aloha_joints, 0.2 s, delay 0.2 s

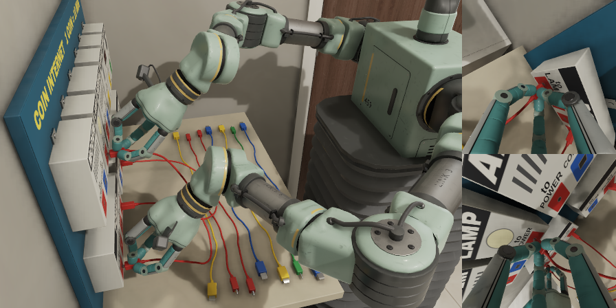R joints 103 -5 -89 70 84 -95 -77, 671 117 1113, 75 5 -66, -65 -5 -75, 5, tips 0 -5 144, 11 6 145, -12 7 145. L joints 85 44 -90 102 68 -84 -84, 659 248 955, 70 7 -71, 71 6 70, 5, tips 0 4 144, 11 -7 146, -12 -7 146. Torso joints 339. Base. Camera 556 709 1504, -12 -80 -58, -99 15 0
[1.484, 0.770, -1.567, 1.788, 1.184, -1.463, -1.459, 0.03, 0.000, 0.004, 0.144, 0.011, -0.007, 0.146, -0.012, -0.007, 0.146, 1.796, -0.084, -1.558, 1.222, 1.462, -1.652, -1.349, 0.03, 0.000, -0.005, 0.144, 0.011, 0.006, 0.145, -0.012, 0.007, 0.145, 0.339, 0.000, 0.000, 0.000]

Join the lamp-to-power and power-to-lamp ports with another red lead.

[1.478, 0.758, -1.564, 1.739, 1.174, -1.431, -1.496, 0.00, 0.000, 0.005, 0.143, -0.009, -0.001, 0.134, 0.009, -0.001, 0.134, 1.781, -0.098, -1.554, 1.159, 1.439, -1.619, -1.403, 0.00, 0.000, -0.005, 0.144, -0.009, 0.002, 0.134, 0.008, 0.003, 0.134, 0.339, 0.000, 0.000, 0.000]
